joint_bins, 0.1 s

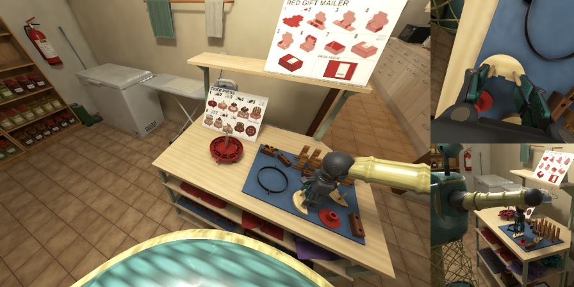R joints 114 57 48 127 88 66 -27, 568 -259 77, -1 0 -100, 100 5 -1, 60. Torso joints 710. Base. Camera 127 27 712, 68 25 -69, 34 -94 0

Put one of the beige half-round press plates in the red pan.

131 128 129 129 132 130 128 114 128 128 128 128
